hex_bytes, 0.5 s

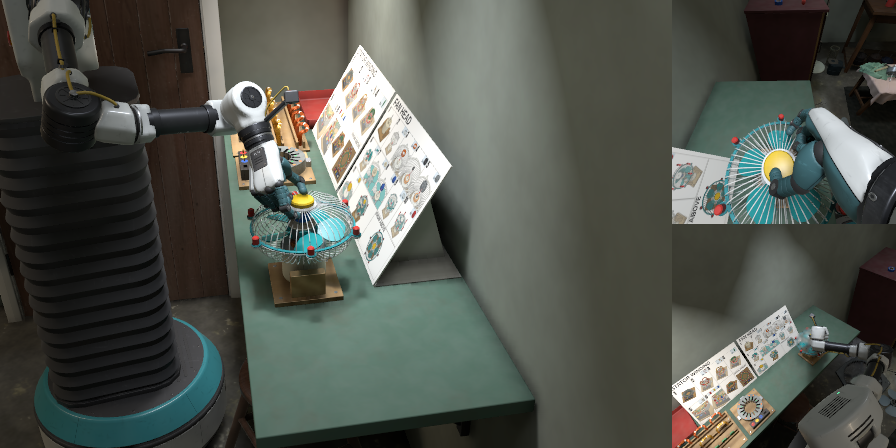R -72 647 1200, 56 82 9, -13 19 -97, 38, tips 16 11 114, 15 83 115, 6 43 74, -10 41 66, -21 40 59. Base. Camera 848, 0 50 87, 100 1 0

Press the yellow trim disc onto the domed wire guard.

7A481C8678008008009917EE7F88048008008008008008008008008007FD7F380C800800800
